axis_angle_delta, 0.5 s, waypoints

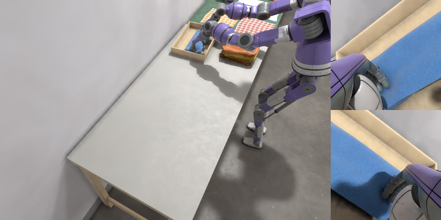R 639 -145 39, -20 -1 -98, 98 4 -20, 43, tips 15 18 124, 21 75 126, 4 76 125, -13 76 122. L 632 60 37, -21 -1 -98, -98 -3 21, 43, tips 15 -18 124, 21 -76 125, 4 -76 125, -13 -77 122. Base. Camera 220 1445 1091, 28 -56 -78, -90 -44 0

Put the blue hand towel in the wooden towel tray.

right position: 1.5 0.0 -0.3; rotation: 0.03 -1.00 0.01 4.7; gripper: 4.4; thumb: 0.0 0.0 0.1; index: 0.0 0.1 0.0; middle: 0.0 0.1 0.0; ring: 0.0 0.0 0.0
left position: 1.5 0.0 -0.3; rotation: 0.06 -1.00 -0.01 4.6; gripper: 4.3; thumb: 0.0 0.1 0.0; index: 0.0 -0.1 0.1; middle: 0.0 0.1 0.1; ring: 0.0 0.0 0.0
base: 0.0 0.0 0.0
